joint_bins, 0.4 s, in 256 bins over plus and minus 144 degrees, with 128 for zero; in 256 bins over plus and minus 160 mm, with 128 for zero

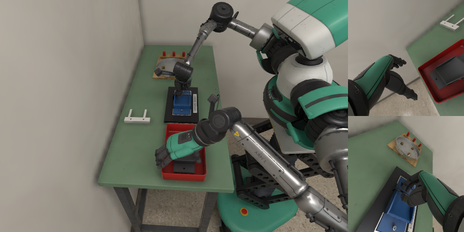R joints 121 27 -117 101 91 -104 158, 488 -159 70, 4 1 -100, -1 -100 -1, 11, tips 16 35 123, 24 62 125, 6 61 125, -10 40 65, -21 39 59. L joints 95 83 -69 129 73 -77 46, 464 279 169, 0 0 -100, -100 1 0, 96, tips 15 10 124, 21 -102 125, 4 -104 125, -12 -104 121, -28 -102 104. Torso joints 212. Base. Camera 448 622 695, 6 -70 -71, -100 -7 -2

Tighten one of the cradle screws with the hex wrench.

128 128 128 128 128 128 128 1 128 130 128 128 125 128 128 126 128 128 128 127 128 128 128 128 128 128 128 128 128 128 255 128 128 128 128 128 128 128 128 128 128 128 128 128 128 128 128 128 128 128
